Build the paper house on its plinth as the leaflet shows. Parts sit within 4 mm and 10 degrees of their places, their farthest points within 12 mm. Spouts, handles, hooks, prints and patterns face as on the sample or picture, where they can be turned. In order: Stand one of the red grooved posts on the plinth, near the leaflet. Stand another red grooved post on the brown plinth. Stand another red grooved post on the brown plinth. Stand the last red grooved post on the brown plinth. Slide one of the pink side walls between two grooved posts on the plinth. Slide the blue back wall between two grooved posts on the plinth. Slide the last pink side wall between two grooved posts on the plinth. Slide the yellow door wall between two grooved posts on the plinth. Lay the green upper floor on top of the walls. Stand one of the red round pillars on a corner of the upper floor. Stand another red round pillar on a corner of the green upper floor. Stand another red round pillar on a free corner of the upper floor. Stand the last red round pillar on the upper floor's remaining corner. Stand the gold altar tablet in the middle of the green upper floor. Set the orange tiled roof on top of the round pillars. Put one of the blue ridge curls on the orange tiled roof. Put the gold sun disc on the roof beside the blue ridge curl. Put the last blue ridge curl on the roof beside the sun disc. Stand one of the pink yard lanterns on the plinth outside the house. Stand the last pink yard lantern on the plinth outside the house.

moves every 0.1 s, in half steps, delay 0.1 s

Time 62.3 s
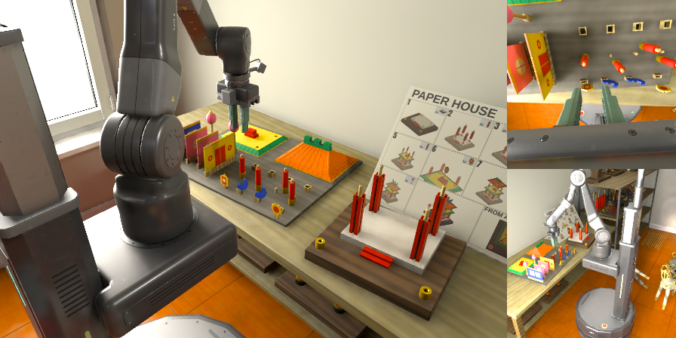C531 R486619502500600499577499436026e458485456

R425526580
R426530579
R432536573
R442538563
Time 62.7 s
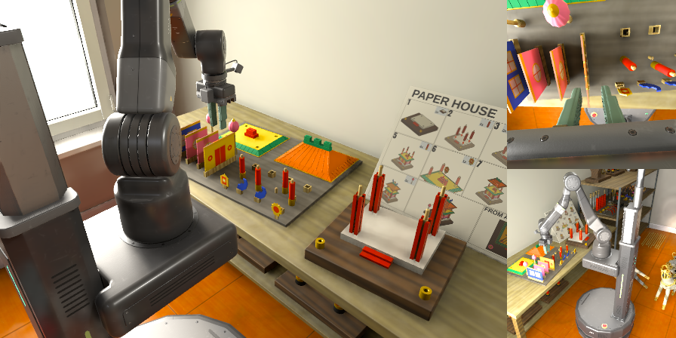C531 R470624519500600499576499435026e450491468

R461536541
R480528520
R495514506
R498504501502502499500
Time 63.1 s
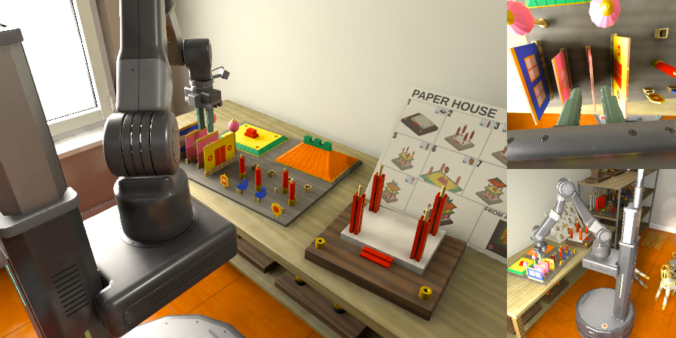C531 R460632528500600499576500435026e446497479

hold
R500500497500500500500
hold
R500498497
